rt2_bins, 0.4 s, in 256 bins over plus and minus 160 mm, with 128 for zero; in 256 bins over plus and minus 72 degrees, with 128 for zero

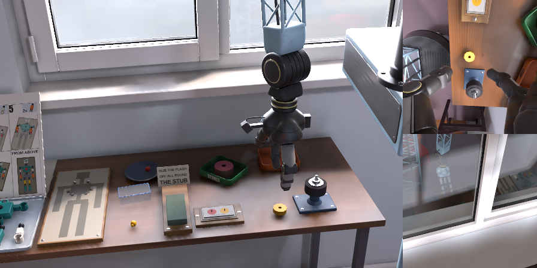R 374 303 132, 0 0 -100, 99 12 0, 68, tips 0 -47 176, 30 125 157, 0 44 178, -30 125 157. Camera -672 470 824, 87 2 -48, 0 -100 -4

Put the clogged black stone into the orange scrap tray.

0 130 117 128 138 128 95 140 128 128 128 128 128 128 128 128 128 128 128 128
